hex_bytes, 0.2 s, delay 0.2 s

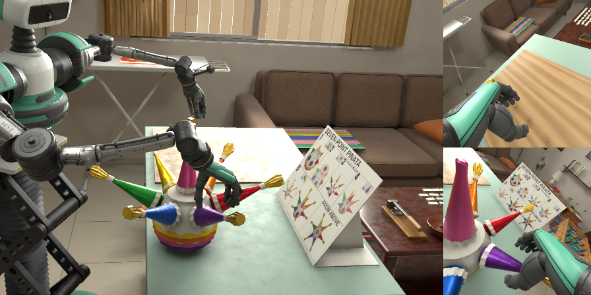R 21 603 1123, -4 100 2, 86 3 51, 64, tips 15 7 124, 21 86 126, 4 86 125, -13 87 122, -27 89 109. L -43 641 1916, 17 93 -31, -24 -26 -93, 54, tips 15 -13 124, 21 -81 125, 4 -81 126, -13 -81 122, -27 -83 109. Base. Camera 801, 3 37 93, 100 -7 0

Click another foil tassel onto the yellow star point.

8008008008008008005758008008008008008008008008008008008008008008006FD5C58249327DB717709800800800800800800800800800800800800800800800800800800
